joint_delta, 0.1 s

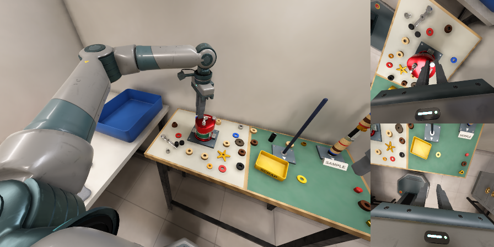R joints 120 52 -91 126 -61 98 71, 435 -246 1048, 0 0 -100, 8 -100 0, 29. L joints 99 38 -94 98 97 -90 -167, 627 206 901, 0 0 -100, 73 69 0, 17. Torso joints 588. Base. Camera 130 36 1319, 66 33 -67, 44 -90 0

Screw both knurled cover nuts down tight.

L500500500498501500499510 B500500500
